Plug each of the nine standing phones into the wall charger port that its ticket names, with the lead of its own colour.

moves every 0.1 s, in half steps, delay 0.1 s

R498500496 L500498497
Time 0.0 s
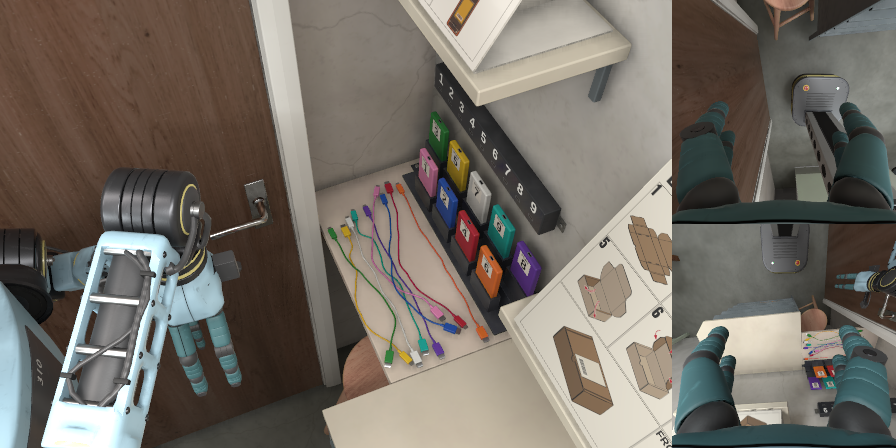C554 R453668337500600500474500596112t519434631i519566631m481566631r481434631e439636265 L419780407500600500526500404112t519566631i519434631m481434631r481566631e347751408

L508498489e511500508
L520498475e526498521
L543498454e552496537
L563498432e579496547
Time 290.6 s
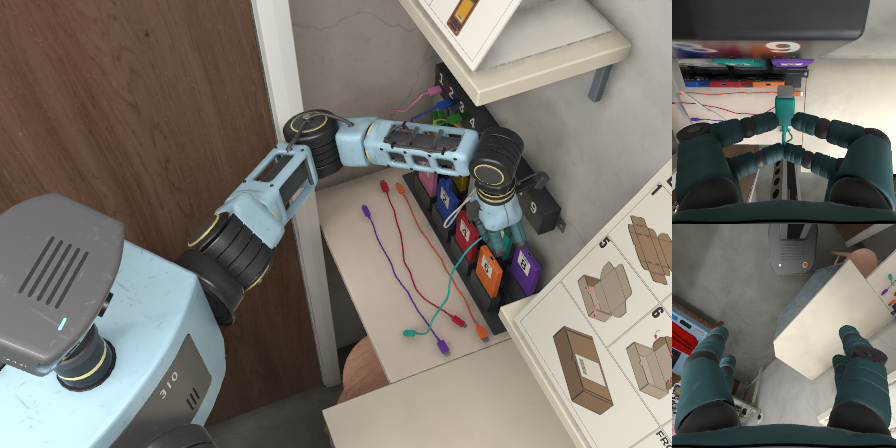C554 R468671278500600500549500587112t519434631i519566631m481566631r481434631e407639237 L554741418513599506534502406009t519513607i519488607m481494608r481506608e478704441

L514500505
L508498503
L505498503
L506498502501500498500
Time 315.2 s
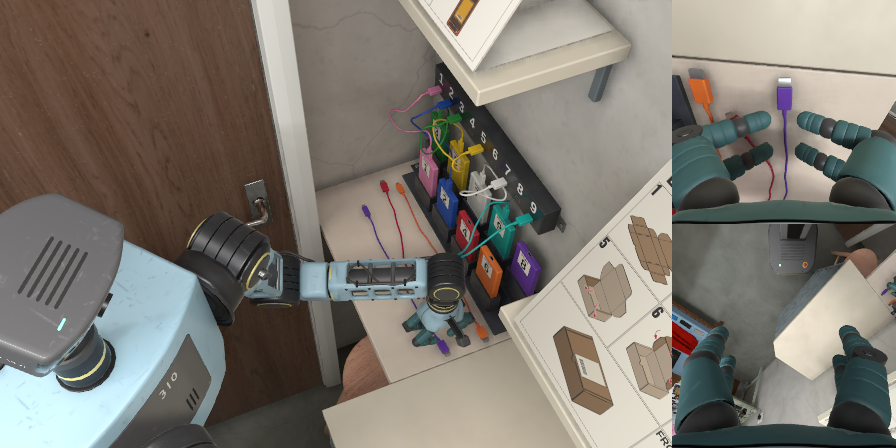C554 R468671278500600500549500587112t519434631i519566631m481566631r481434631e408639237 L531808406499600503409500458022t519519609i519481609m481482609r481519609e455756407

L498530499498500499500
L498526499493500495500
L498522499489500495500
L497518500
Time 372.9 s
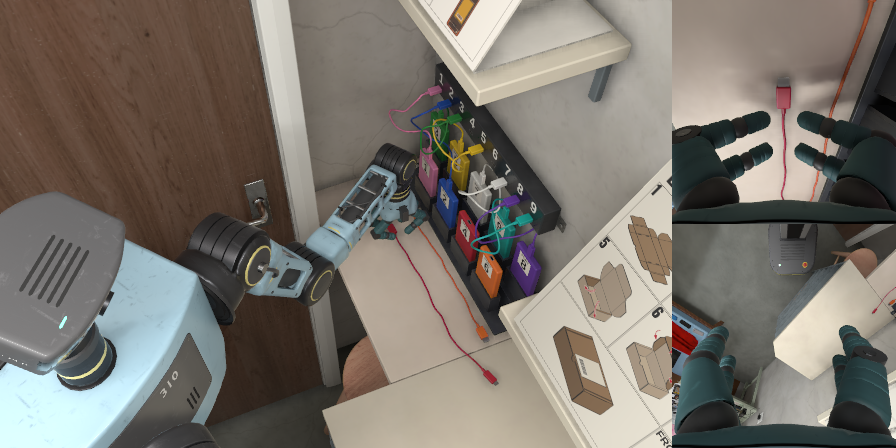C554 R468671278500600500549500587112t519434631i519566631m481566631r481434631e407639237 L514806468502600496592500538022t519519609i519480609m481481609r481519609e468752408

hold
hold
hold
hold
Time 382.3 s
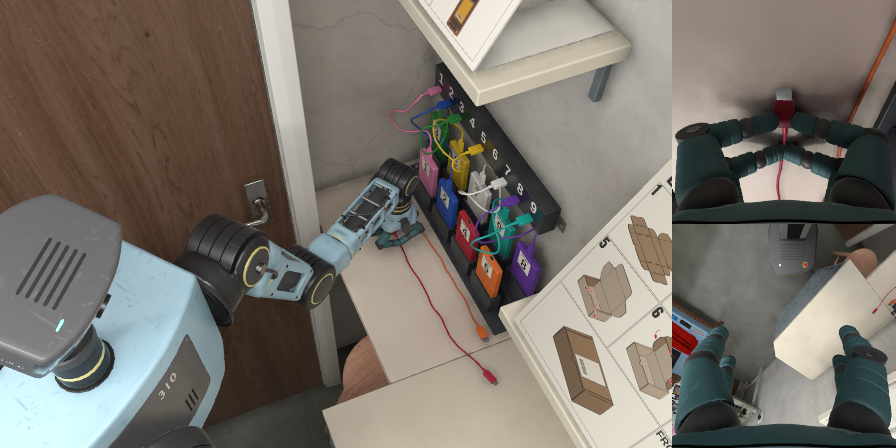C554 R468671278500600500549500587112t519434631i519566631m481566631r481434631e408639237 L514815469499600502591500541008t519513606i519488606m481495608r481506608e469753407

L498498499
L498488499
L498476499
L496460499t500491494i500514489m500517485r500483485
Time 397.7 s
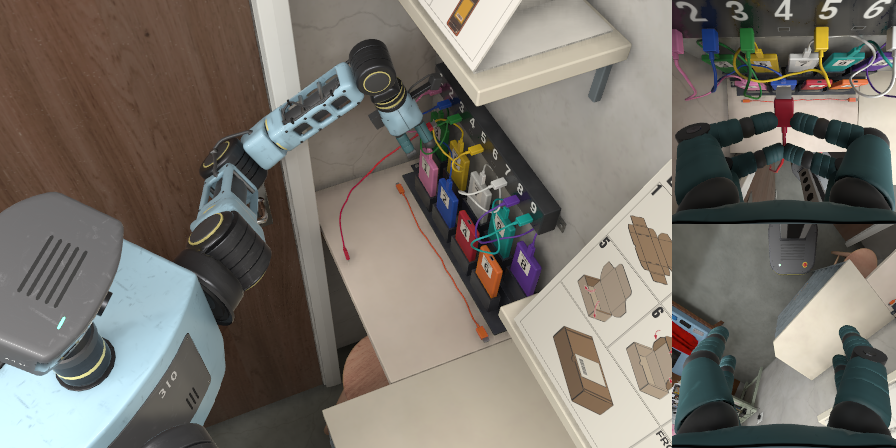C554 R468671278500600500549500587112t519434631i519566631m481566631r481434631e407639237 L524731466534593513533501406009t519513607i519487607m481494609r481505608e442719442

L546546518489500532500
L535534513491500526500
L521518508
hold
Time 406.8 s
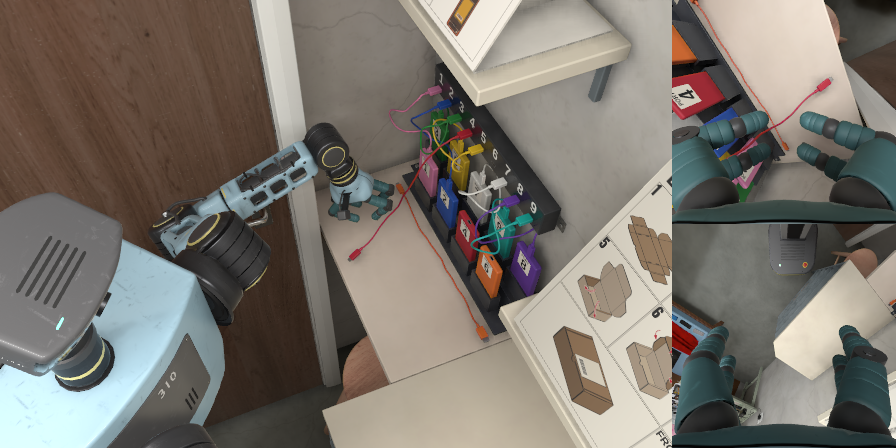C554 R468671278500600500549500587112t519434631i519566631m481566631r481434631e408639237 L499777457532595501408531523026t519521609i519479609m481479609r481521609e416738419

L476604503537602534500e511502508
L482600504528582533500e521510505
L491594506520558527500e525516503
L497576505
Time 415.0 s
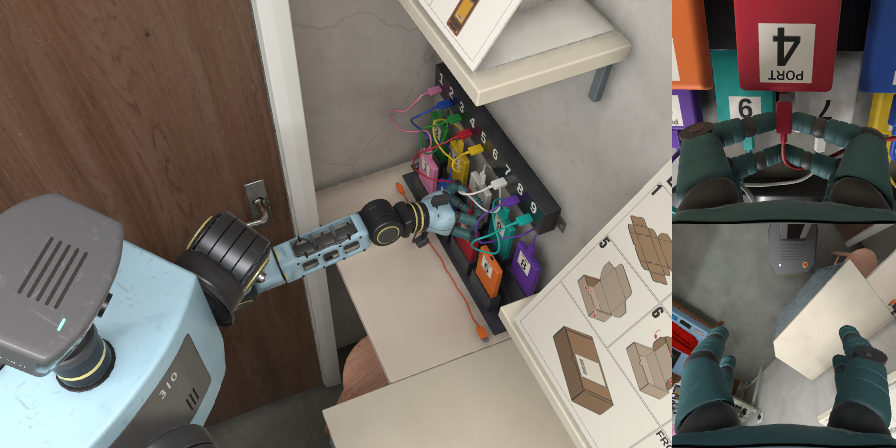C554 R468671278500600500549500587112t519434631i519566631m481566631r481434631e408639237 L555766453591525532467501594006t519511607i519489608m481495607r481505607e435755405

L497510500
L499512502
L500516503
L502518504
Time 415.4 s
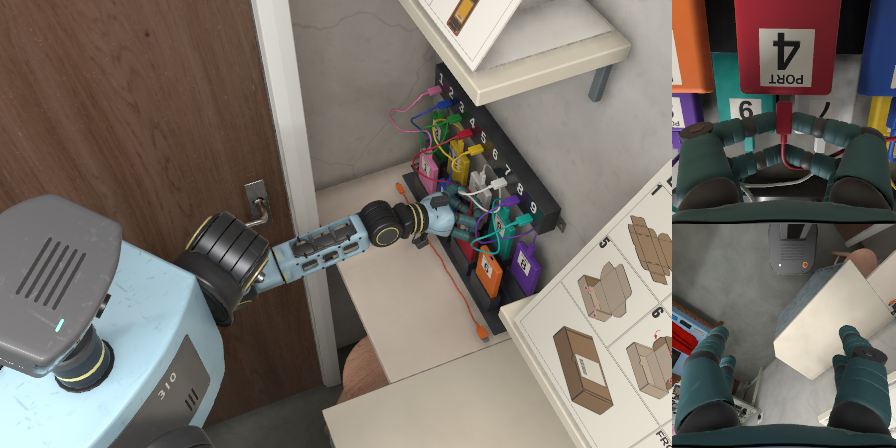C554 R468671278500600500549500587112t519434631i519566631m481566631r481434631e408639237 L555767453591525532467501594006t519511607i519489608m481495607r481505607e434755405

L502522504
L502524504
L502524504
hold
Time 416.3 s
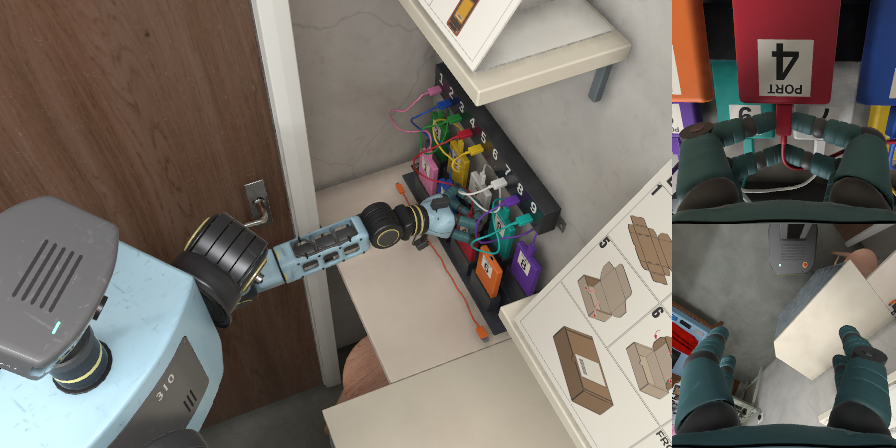C554 R467671278500600500549500587112t519434631i519566631m481566631r481434631e408639237 L555768453591525532467501594006t518511607i519489608m481495607r481505607e435755406

L496496499t500519511i500483510m500476512r500524512
Lt500526512i500477510m500471511r500530511
L496494499t500524508i500473509m500472509r500529509
L490494497t500512503i500484505r500523504
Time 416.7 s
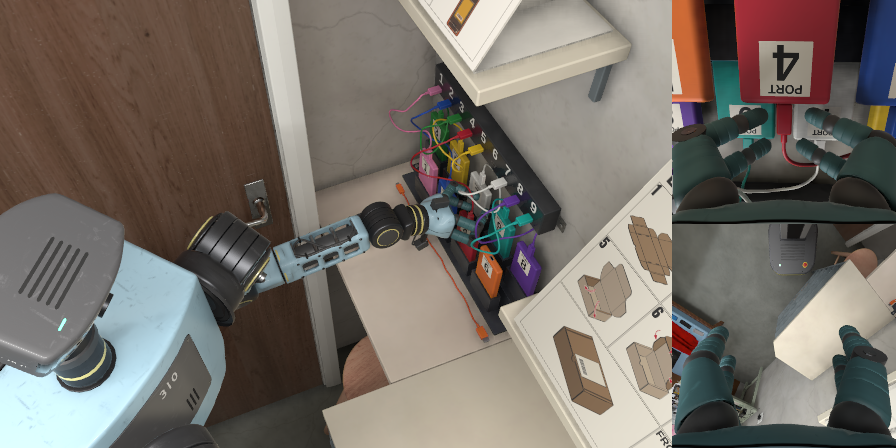C554 R468671278500600500549501587112t519434631i519566631m481566631r481434631e408639237 L555769453591526532467501594042t519532619i519473617m481474618r481526618e434755405

L479494492t500503500i500492501r500515501
L471498489i500498500r500507500
L468514489r500499500
L471530489r500498500
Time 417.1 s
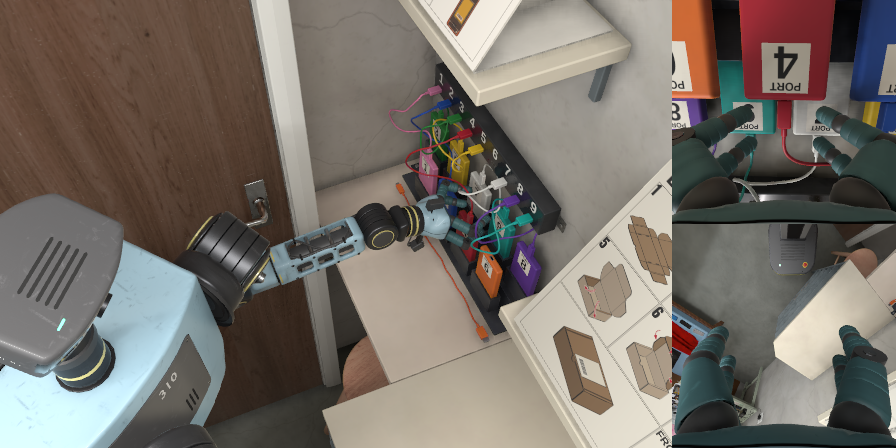C554 R468671278500600500549500587112t519434631i519566631m481566631r481434631e408639237 L552768452591525532467501594060t519538620i519462620m481463620r481540620e432755404

L470550491
L465560487
L454572482
L440576477
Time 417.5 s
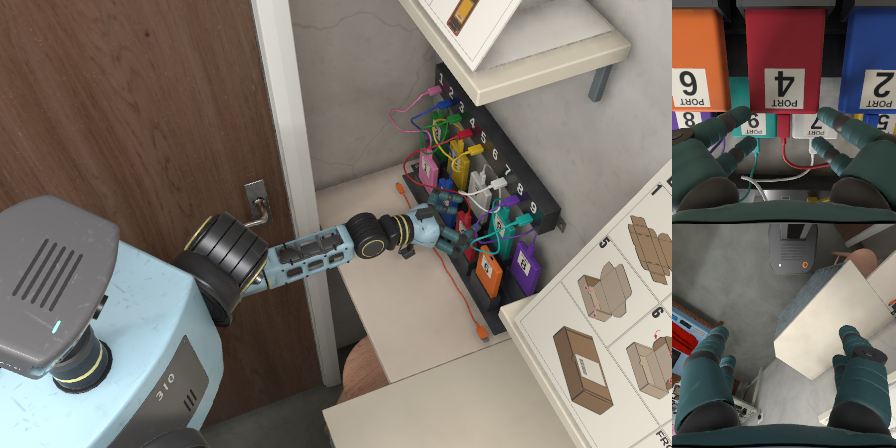C554 R467671278500600500549500587112t519434631i519566631m481566631r481434631e408639237 L547775450591525532467500594062t518539620i519461620m481463620r481539620e428753404

L425550474
L413536467
L428520473
hold
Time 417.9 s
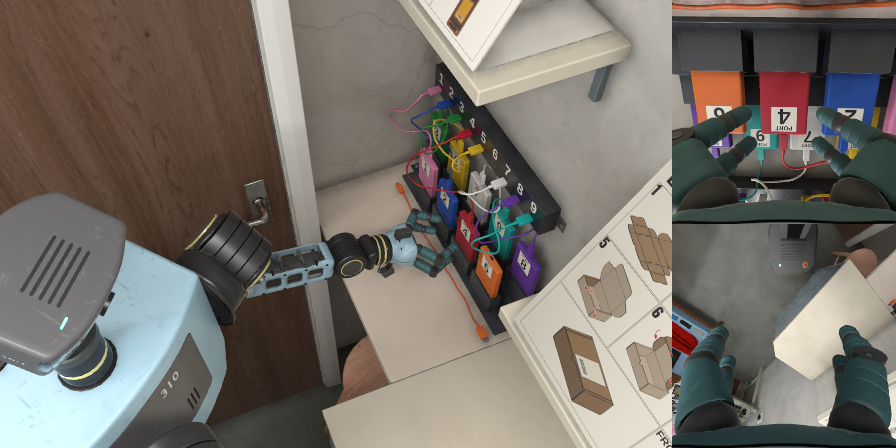C554 R468671278500600499549501587112t519434631i519566631m481566631r481434631e408639237 L536784446591525532467501594061t519538620i519461620m481463620r481539620e418751400

L482502494
L496502499500500500500
hold
hold
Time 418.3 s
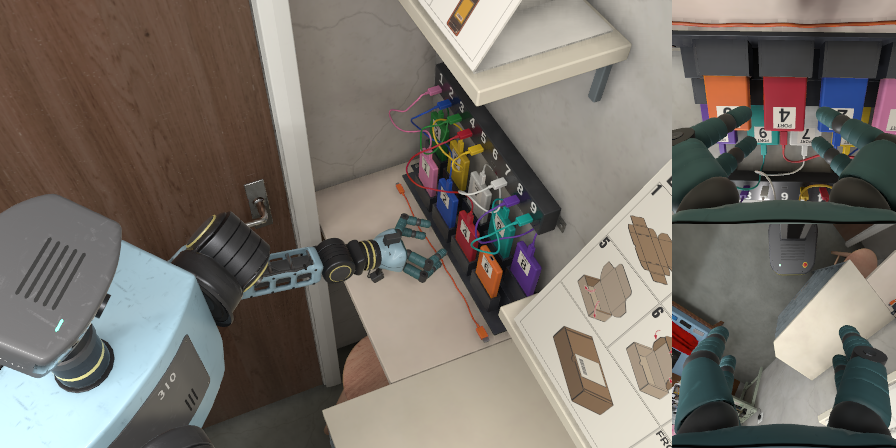C554 R468671278500600500549500587112t519434631i519566631m481566631r481434631e408639237 L532784444591525532467501594061t519538620i519461620m481463620r481539620e414748399

L498498499
Lt500499501i500501501
Lt500489507i500503506m500502505r500499505
Lt500472511i500513515m500512515r500487515
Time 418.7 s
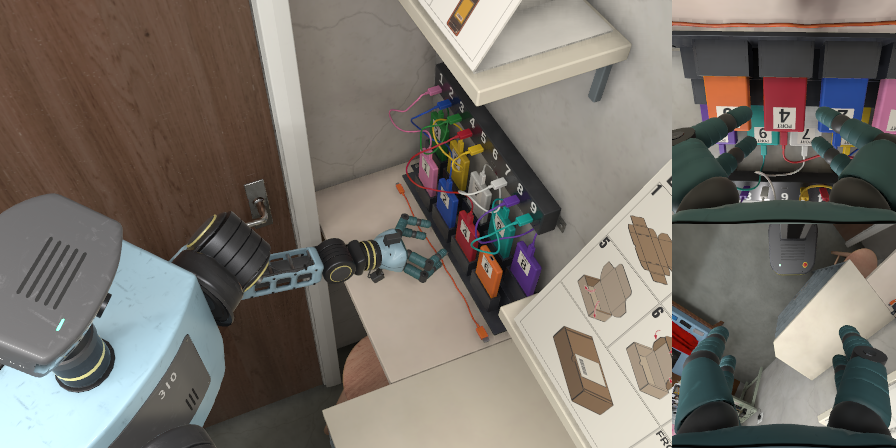C554 R468671278500600500549500587112t519434631i519566631m481566631r481434631e408639237 L532784444591525532467501594059t519537621i519462620m481462620r481538621e414749399

Lt500456508i500520518m500520518r500479518
Lt500446496i500524513m500524514r500475513
Lt500452486m500518506
Li500510501m500510501r500490501
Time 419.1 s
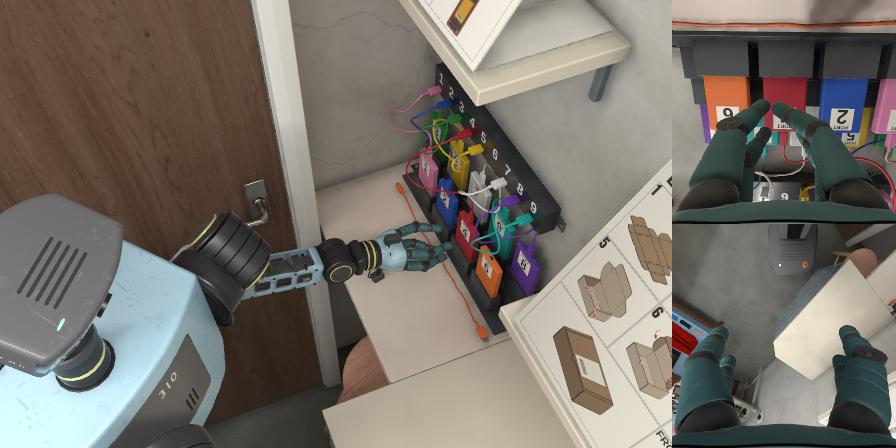C554 R468671278500600500549500587112t519434631i519566631m481566631r481434631e408639237 L532784444591525532467501594000t518488630i519478639m481480640r481520639e414749399

Lt500481488
Lt497491493i500516497m500504497r500498498
Lt492504500i500517489m500503490r500498489
Lt487515502i500518476m500501475r500498476
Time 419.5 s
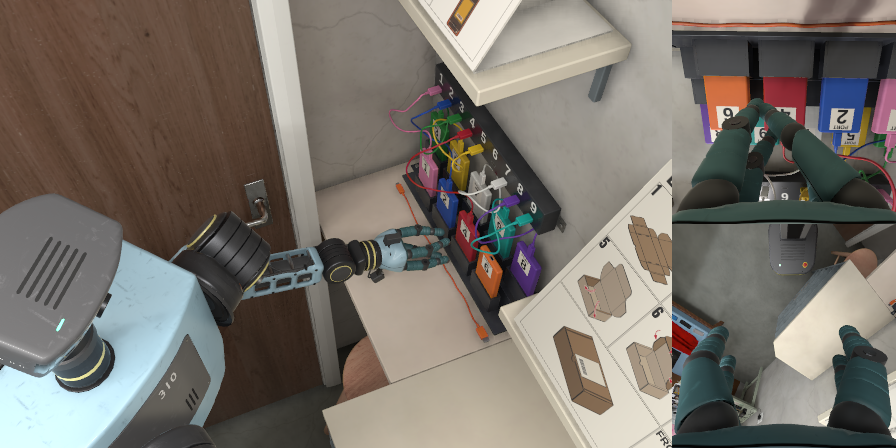C554 R468671278500600500549500587112t519434631i519566631m481566631r481434631e408639237 L532784444591525532467501594000t517481629i519471640m481489639r481512638e414749399

Lt486519503i500513468m500499470r500499470
Lt493512501i500507476m500496477r500503478
Lt495508500i500502484
Lt497503500i500499493m500499494
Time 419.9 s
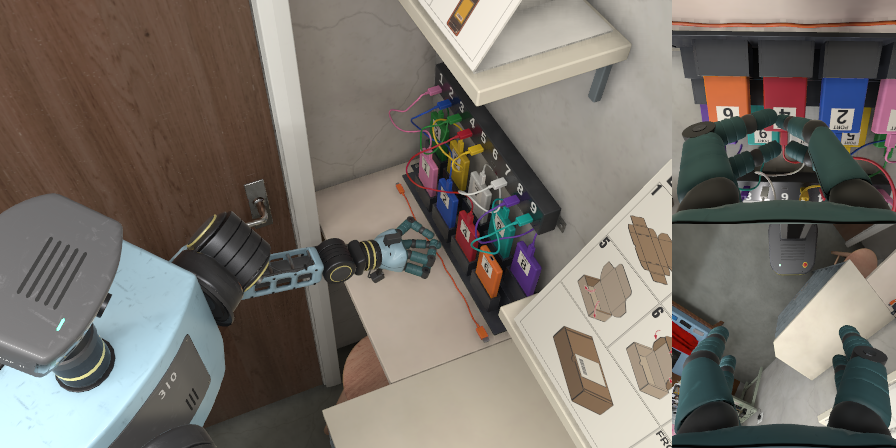C554 R468671278500600500549500587112t519434631i519566631m481566631r481434631e408639237 L532784444591525532467501594000t504498632i519486612m481489610r481511610e414749399

Lt498500500i500500495m500499497r500502497
L495500497499500502500t499499500i500500497m500499498r500501497
L488502486493504507500t499500500
L480506473484510516500i500501499
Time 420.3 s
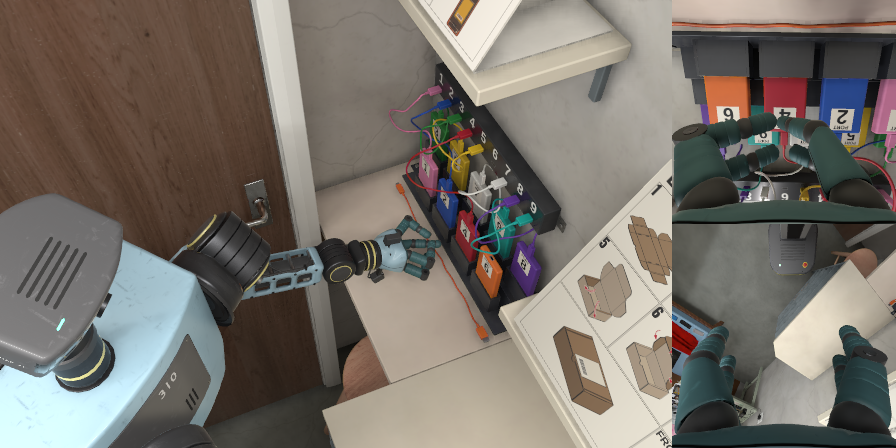C554 R468671278500600500549500587112t519434631i519566631m481566631r481434631e408639237 L532784444591526532467501594000t502500632i519486606m481488606r481513606e414749399

L483516451471522526500t500500501m500500499e474456557
L494530429460532538500
L514542409452538549500t500499500
L534550394452538559500
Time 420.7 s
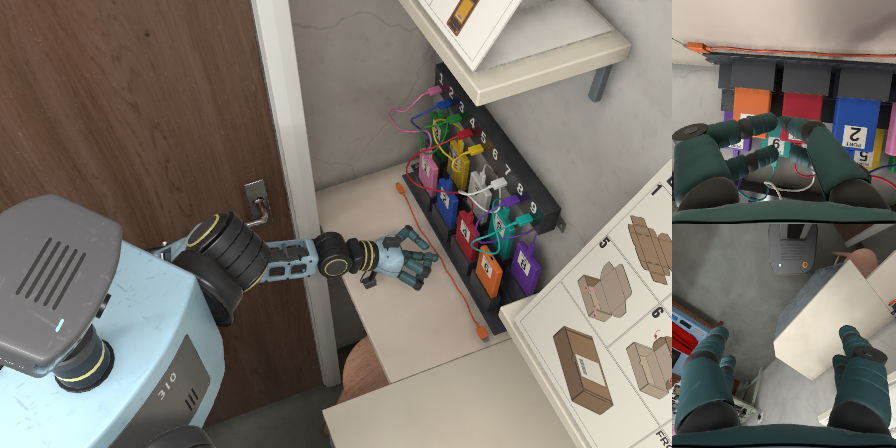C554 R468671278500600500549500587112t519434631i519566631m481566631r481434631e408639237 L530788436589543516477512597000t501500633i519487606m481487605r481513606e411743405

L554550386463530565500
L572542386477514567500
L587530400498488565500
L595518418517464559500
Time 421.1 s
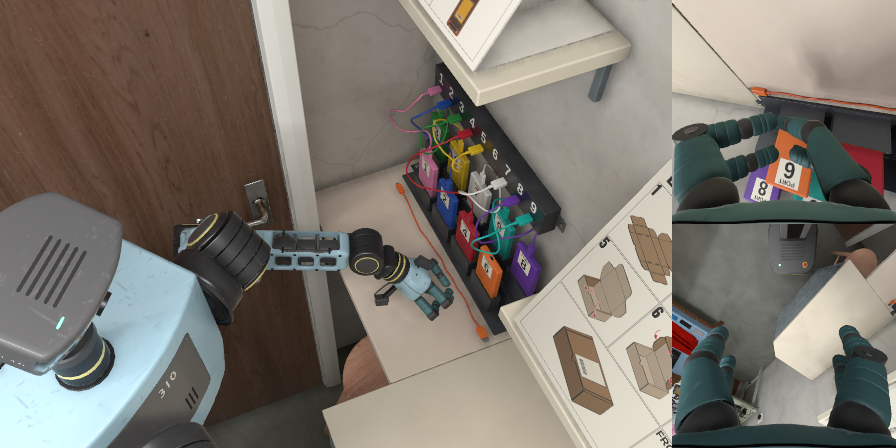C554 R468671279500600499549500587112t519434631i519566631m481566631r481434631e408639237 L541798415566575494482524595000t501499632i519487606m481487605r481513606e428747417

L590508446529448545500
L577504472531446529500
L555508488524458515500
L536512498517474504500
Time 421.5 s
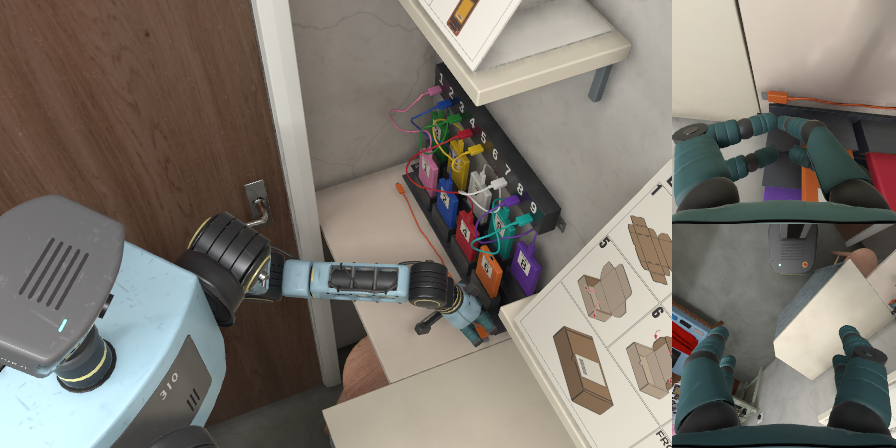C554 R468671278500600500549500587112t519434631i519566631m481566631r481434631e408639237 L553800409549585518456505590000t501499632i519487606m481487605r481513606e448755409

L517510500
hold
hold
hold
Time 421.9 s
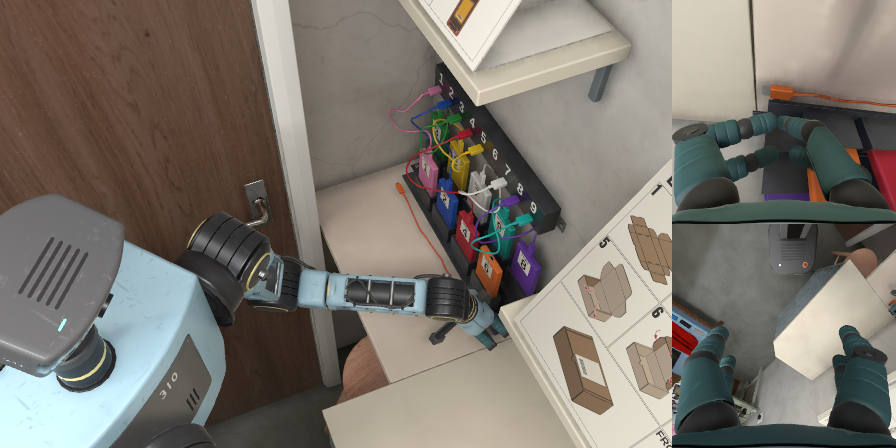C554 R468671278500600499549500587112t519434631i519566631m481566631r481434631e407639237 L556802409546585527449500586000t501499632i519487606m481487605r481513606e455756405

L500500500
L503510502500498500500
L507522505
L507528505
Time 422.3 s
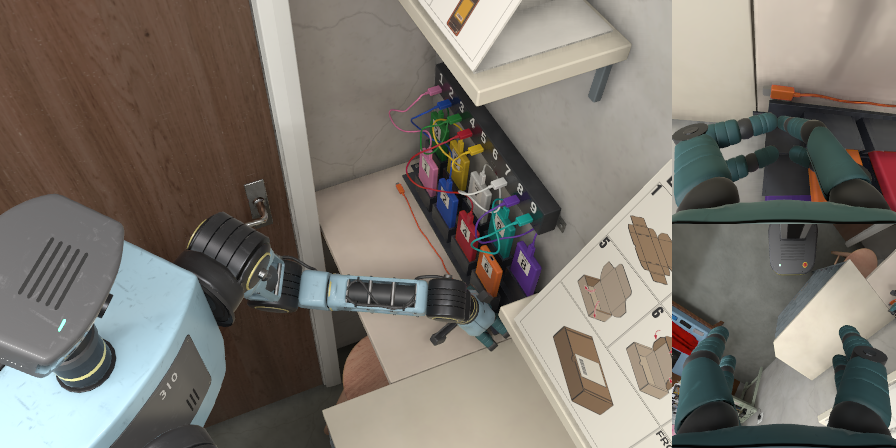C554 R468671278500600500549500587112t519434631i519566631m481566631r481434631e408639237 L557802409546585527449500586000t501499632i519487606m481487605r481513606e456756405

L503528502
L500520500
L497514498
L492506497
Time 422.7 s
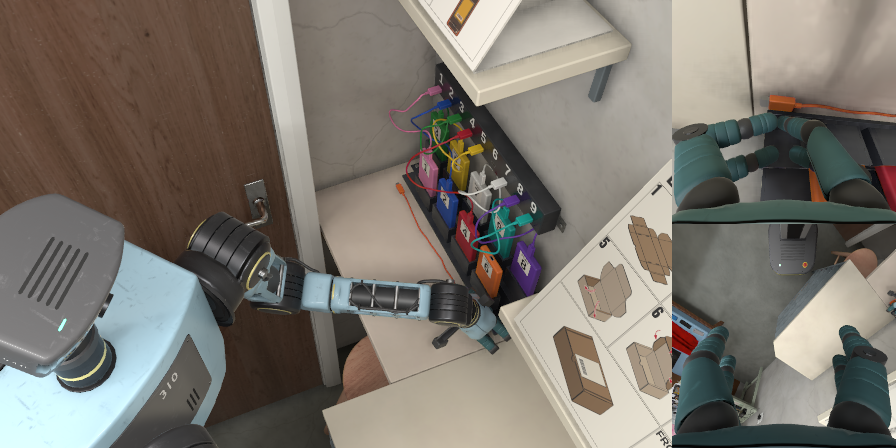C554 R468671278500600500549500587112t519434631i519566631m481566631r481434631e408639237 L558807410546585527449500586000t501499632i519487606m481487605r481513606e457757404

L488504496
L480504493
L473504490
L463502486
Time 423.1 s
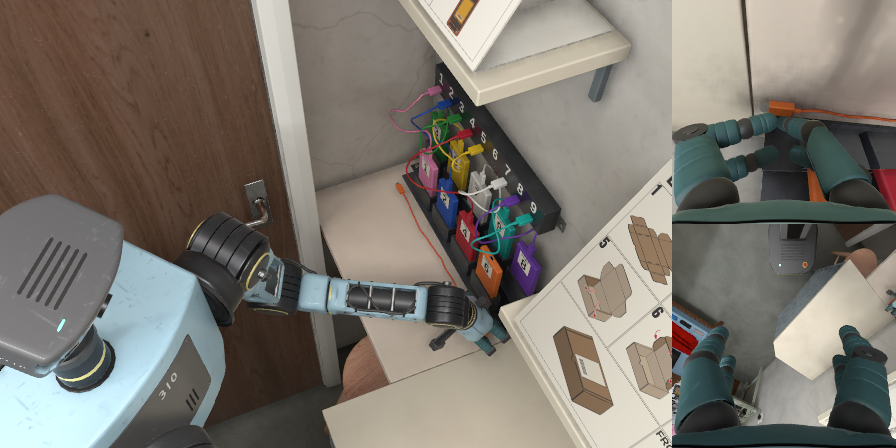C554 R468671278500600500549500587112t519434631i519566631m481566631r481434631e408639237 L556808409546585527449500586000t501499632i519487606m481487605r481513606e456757404

L453500483t500501500
L448500480
L446500479
L446500479
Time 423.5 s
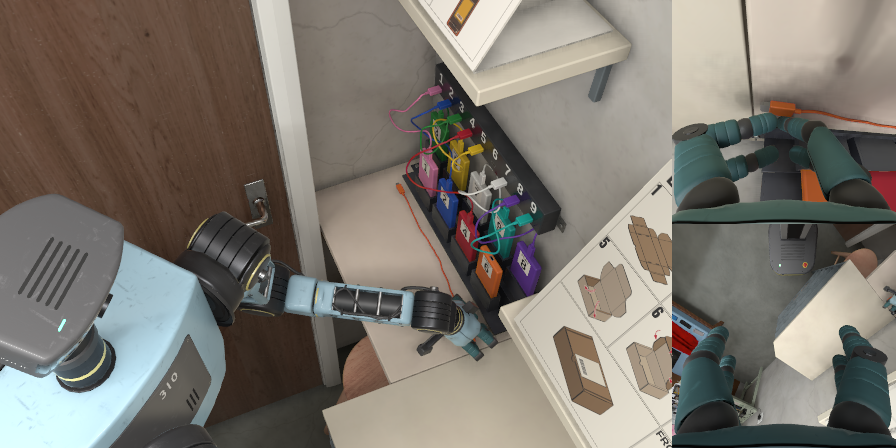C554 R468671278500600500549500587112t519434631i519566631m481566631r481434631e408639237 L548808406546585527449500586000t501499632i519487606m481487605r481513606e448757404

L450498481
L465490487t500501501
L482476494
L491452499
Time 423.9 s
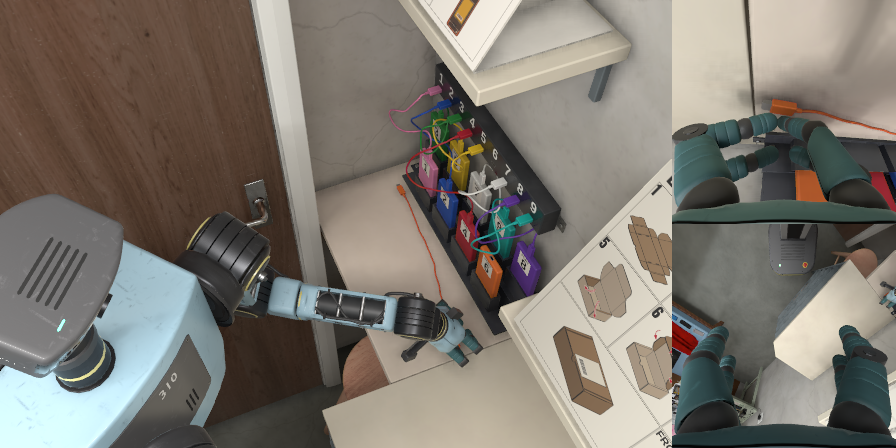C554 R468671278500600500549500587112t519434631i519566631m481566631r481434631e408639237 L542807404546585527449500586000t501500633i519487606m481487605r481513606e443757404

L494438498t500499500e499498502
L494446498
hold
hold
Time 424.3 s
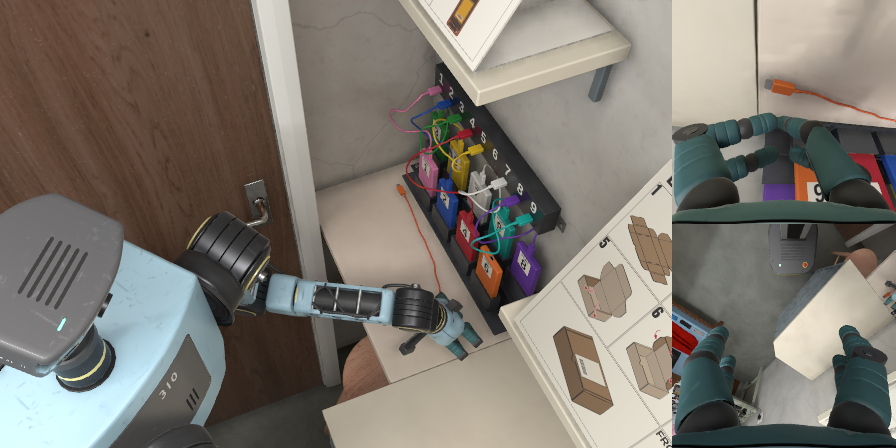C554 R468671278500600500549501587112t519434631i519566631m481566631r481434631e408639237 L542799403546585527449500586000t501500633i519487606m481487605r481513606e442756404

hold
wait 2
Lt501504501i500499503m500498503r500501503
Lt505514504i500489515m500488515r500511515
Lt509540505i500469525m500468525r500531525
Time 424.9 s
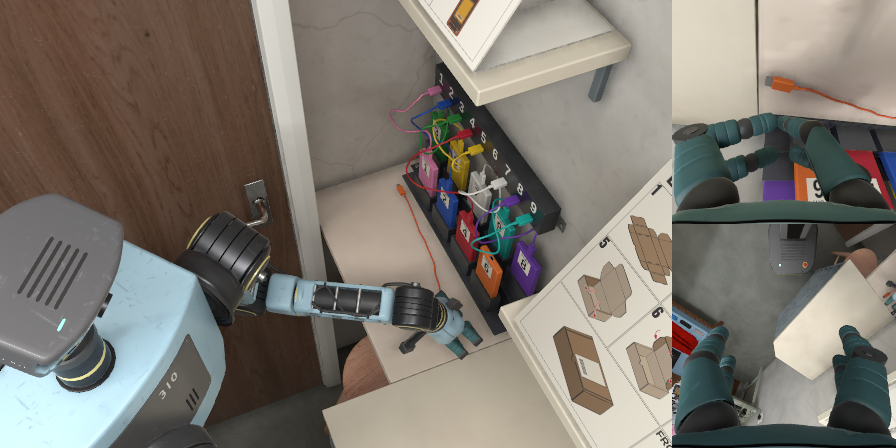C554 R468671278500600500549500587112t519434631i519566631m481566631r481434631e408639237 L542798403546585527449500586000t501500633i519487606m481487606r481513606e442756404

Lt512554500i500457522m500457522r500543522
Lt511545496i500462512m500462512r500538512
hold
Lt505514495i500489500r500511500
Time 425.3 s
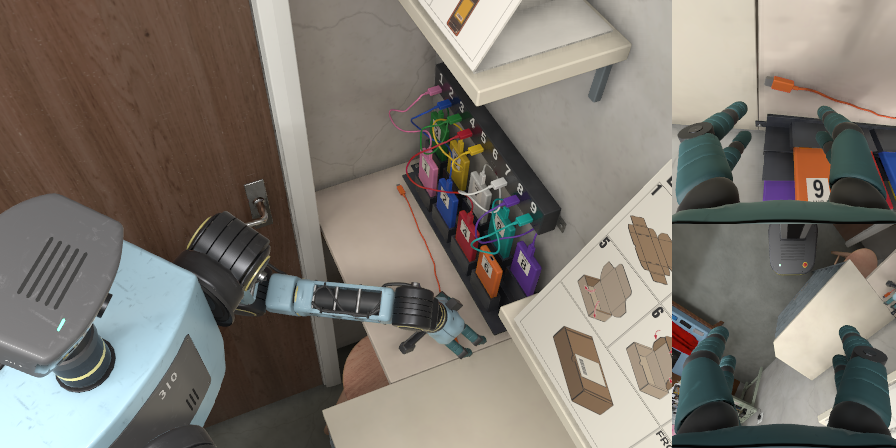C554 R468671278500600500549500587112t519434631i519566631m481566631r481434631e408639237 L542798403546585527449500586088t514552636i519448632m481448632r481552632e442756404

Li500493499m500493499r500508499
Li500495499r500505499
L488498499494498498500t501490499i500510499m500511499r500490499
L474496499484496491500i500511500m500512500r500489500
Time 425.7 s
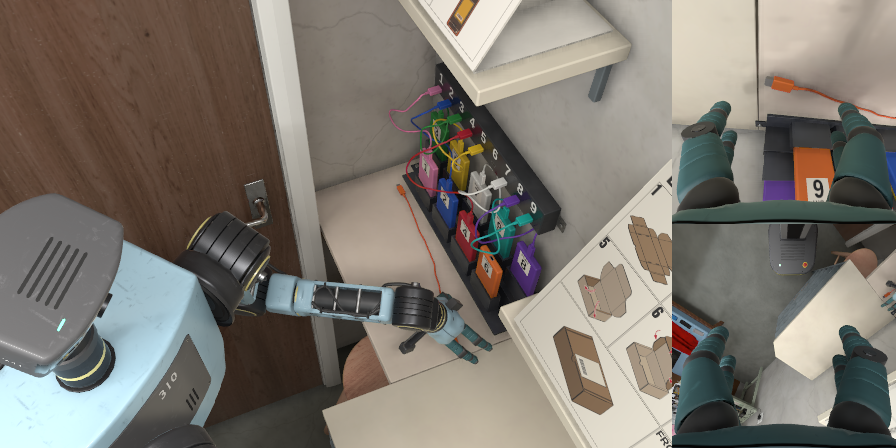C554 R468671278500600500549500587112t519434631i519566631m481566631r481434631e408639237 L542798403546585527449500586112t518565631i519435632m481435631r481565632e442756404

L458508504465490490500t500489499i500510499m500511499r500490499
L448532517443484494500t500489499i500510499m500511499r500490499
L453544528434468502500t500488496i500510499m500512495r500490499
L472540532435446515500t500487489i500512493m500513489r500489494
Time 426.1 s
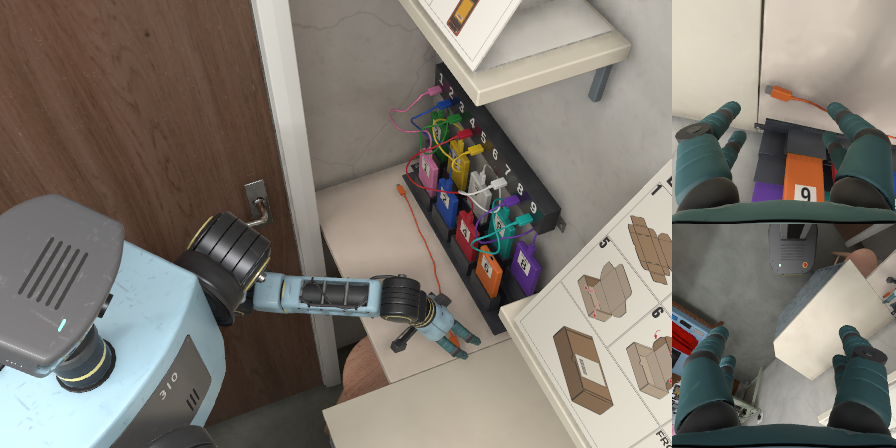C554 R468671278500600500549500587112t519434631i519566631m481566631r481434631e408639237 L537800404548586516445515582087t519551631i519448631m481449631r481552631e434755404

L493526527447426529500t500482483i500513487m500518483r500487488
L507510517459412537500t500485485i500517483m500515485r500483483
L516496509471406541500t500490489i500513485m500511488r500486485
L521486505481402543500t500492494i500510489m500508492r500490488
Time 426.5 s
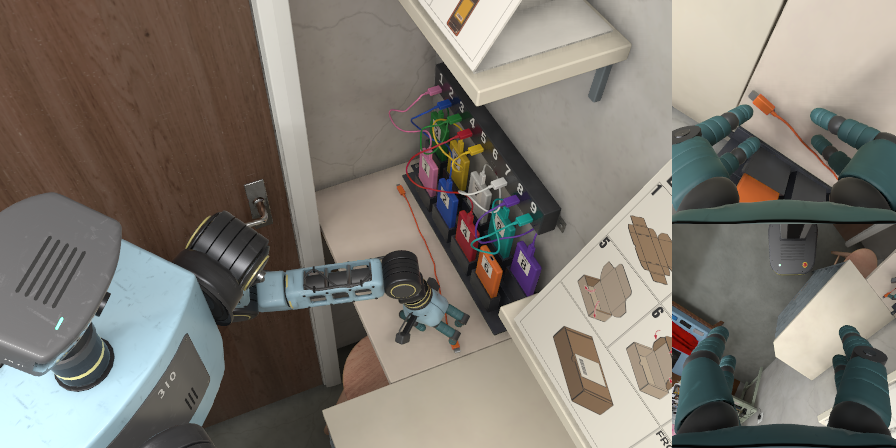C554 R468671278500600500549500587112t519434631i519566631m481566631r481434631e408639237 L534805408535594501419530550049t518530615i519465620m481469617r481536621e438757400

L523486502487402542500t500492497i500508494m500508496r500492493
L524490500491406543500t500497499i500509497m500503498r500492496
L518502498494424535500t500496500i500503499m500505500r500497499
L511516498498454523500t500498500i500504499m500503500r500495499
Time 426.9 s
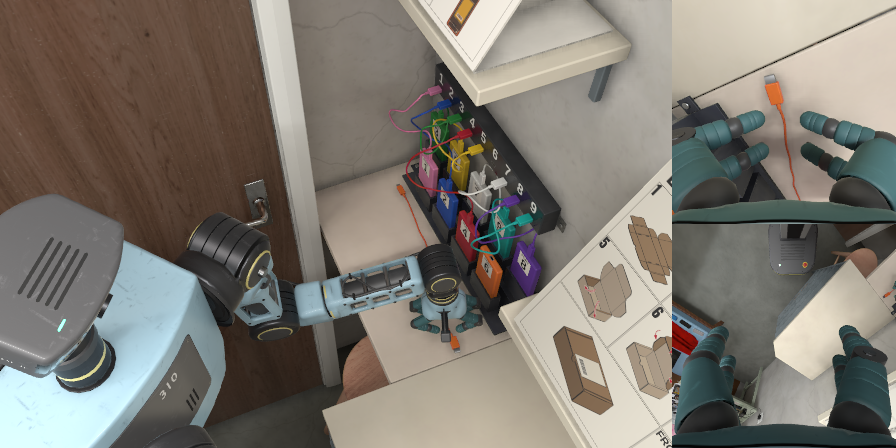C554 R468671278500600500549500587112t519434631i519566631m481566631r481434631e408639237 L537804409510599503401510497028t519521609i519477610m481478609r481524610e457760393

L504520498499478512500t500497499i500504498m500505498r500496498
Lt500499500i500503500m500501500r500497500
Li500501500
hold
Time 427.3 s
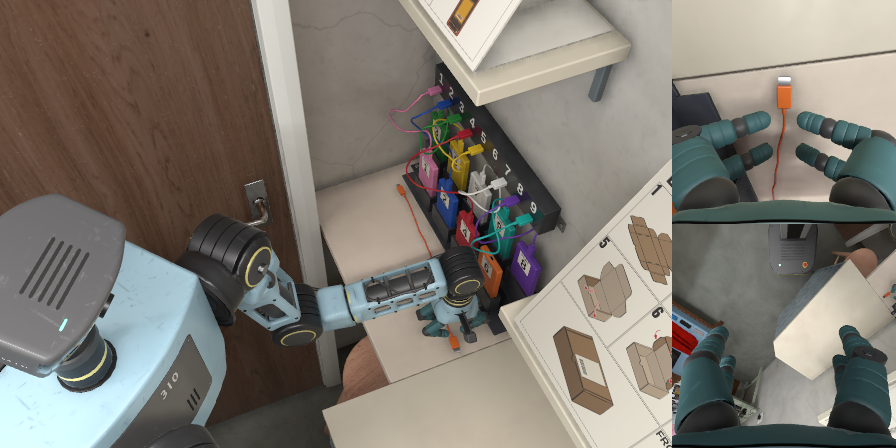C554 R468671278500600500549500587112t519434631i519566631m481566631r481434631e407639237 L538807408499600503403499477021t519519609i519481609m481481609r481519608e464759391

L497500500
hold
hold
hold
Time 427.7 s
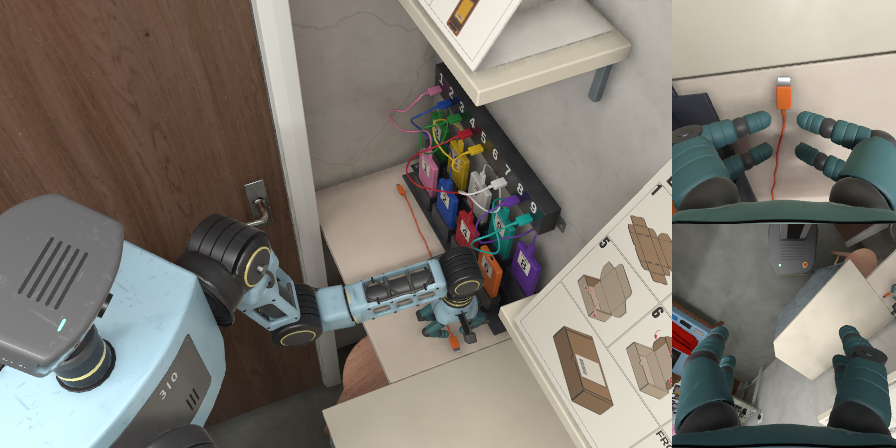C554 R468671278500600500549500587112t519434631i519566631m481566631r481434631e407639237 L538807408499600503403500477021t519519609i519481609m481481609r481519609e464759391

L498510499501500498500
L500520497
L500528497
L498528499
L498526499494500498500
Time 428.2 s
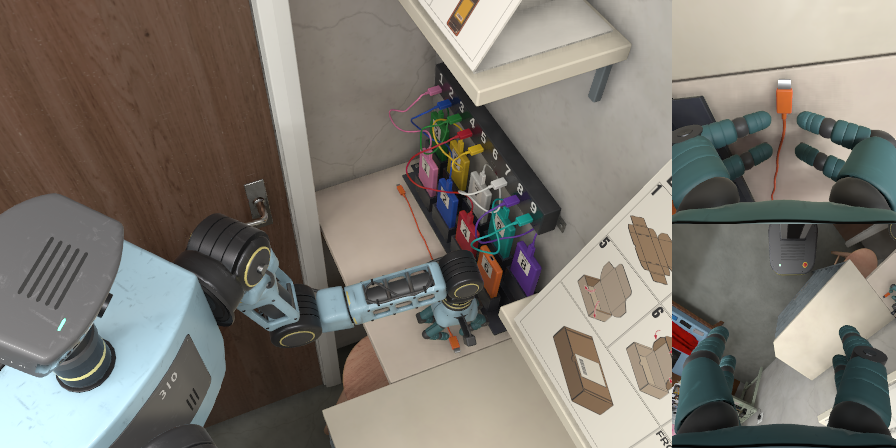C554 R468671278500600500549500587112t519434631i519566631m481566631r481434631e407639237 L538810408499600503403500477021t519519609i519481609m481481609r481519609e464759391

L498522499488500496500
L498520499
L498516499
L497512500
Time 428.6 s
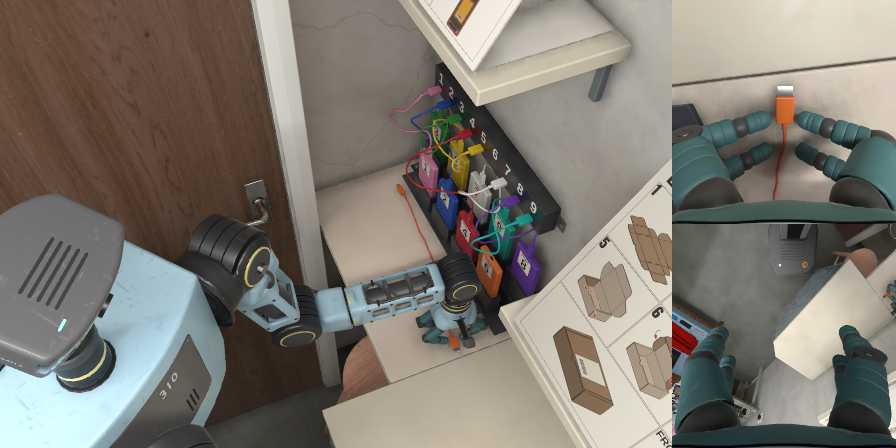C554 R468671278500600500549500587112t519434631i519566631m481566631r481434631e407639237 L539814408500600499403500477021t519519609i519481609m481481609r481519609e464759391

hold
Lt500501500m500500501
hold
hold
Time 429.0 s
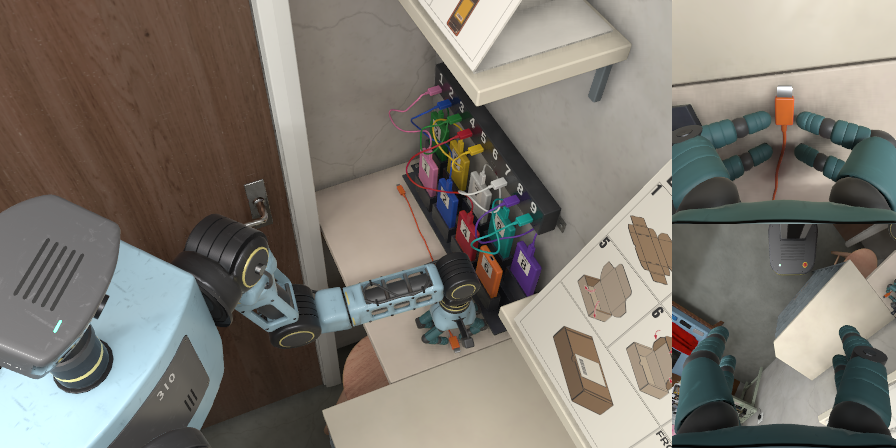C554 R467671278500600500549500587112t519434631i519566631m481566631r481434631e408639237 L539814408501600499403501477021t519518609i519481609m481481608r481518608e464759391

Lt500501501r500501502
Lt500496501i500504501m500504501r500496502
L497506500r500496501
Lt500496501i500505501m500504501r500496501
Lt500495500i500505500m500504501r500496501
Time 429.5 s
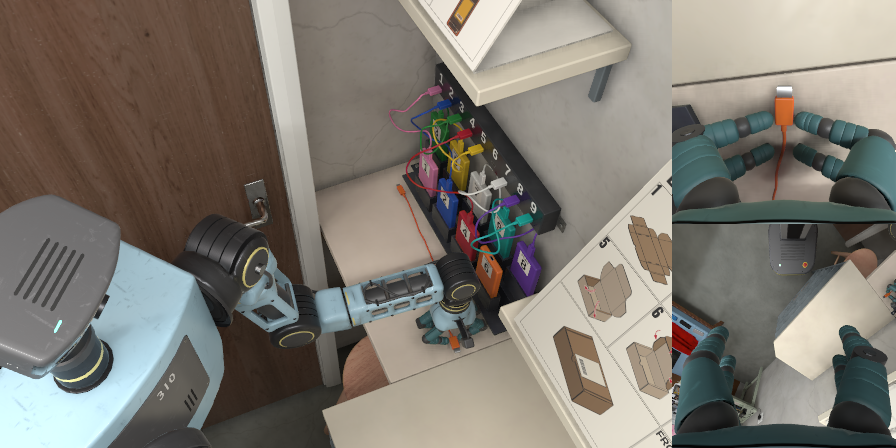C554 R467671278500600500549500587112t519434631i519566631m481566631r481434631e408639237 L538814408501600499403501477016t519516609i519484609m481484608r481516608e464759391

Lt500501500i500499500m500504501r500496501
L497506500t500501500i500499500m500504501r500496501
L497502500m500504501r500496501
L497498500m500504501r500496501
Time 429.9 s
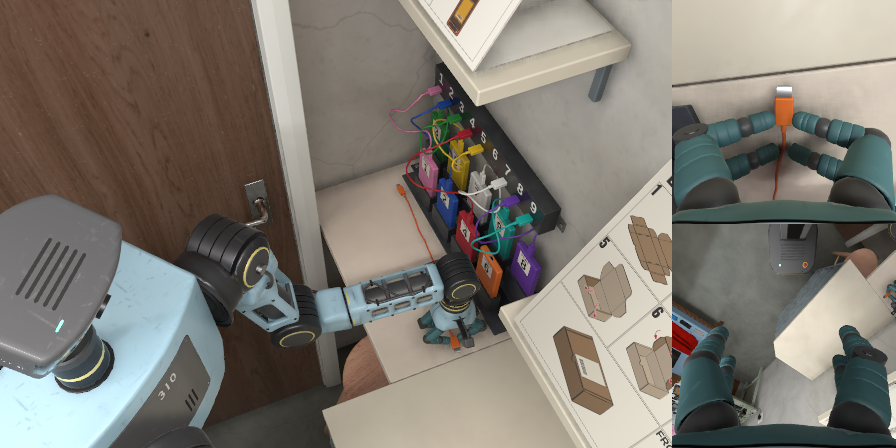C554 R468671278500600500549500587112t519434631i519566631m481566631r481434631e408639237 L539814408501600498403501477014t519515609i519485609m481488608r481511608e464759391

L497490500m500504501r500496501
L497480500m500504501r500496501
L497466500t500498499i500504498m500503498r500497498
L497452500t500492495i500512492m500510491r500490491
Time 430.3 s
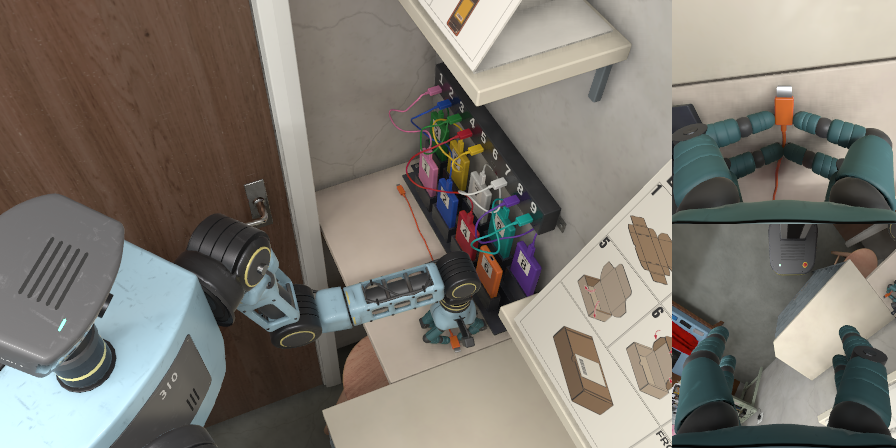C554 R468671278500600500549501587112t519434631i519566631m481566631r481434631e408639237 L539813408501600498403500477015t519515609i519484609m481493610r481507610e464759391

L497454500t500488490i500518485m500516484r500484484
L498468499t500487490i500519484m500517483r500483483
L498484499i500518485
hold
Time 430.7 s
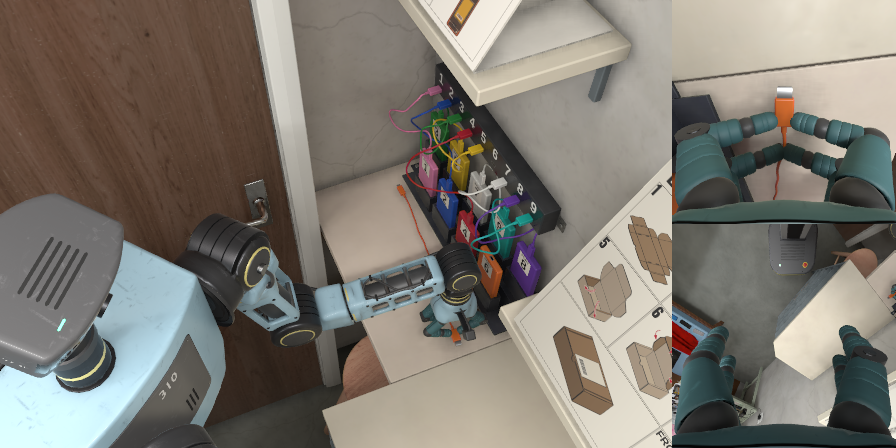C554 R468671278500600500549500587112t519434631i519566631m481566631r481434631e407639237 L538807408501600498403501477009t519513607i519487607m481494608r481506608e464759391

hold
hold
hold
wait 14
L497482488
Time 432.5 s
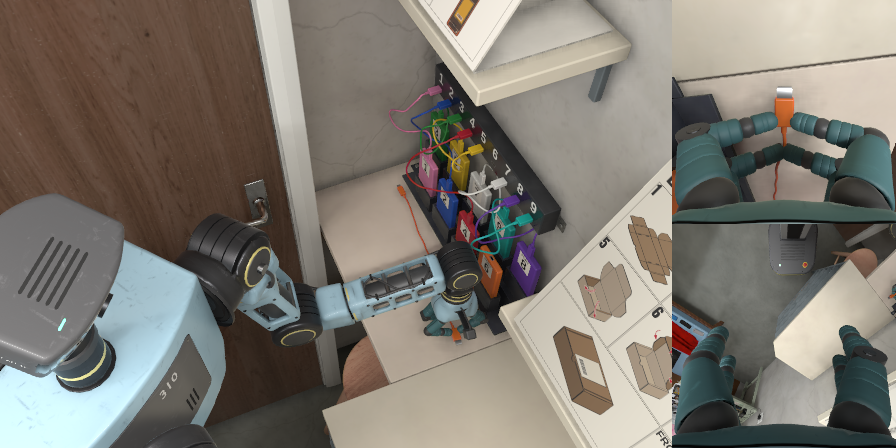C554 R468671278500600500549500587112t519434631i519566631m481566631r481434631e407639237 L539806408501600498403500477009t519512607i519487607m481494608r481505608e464759391

L496464475500500497500
L488436459497494493500
L475414450497484488500
L449398461492464484500
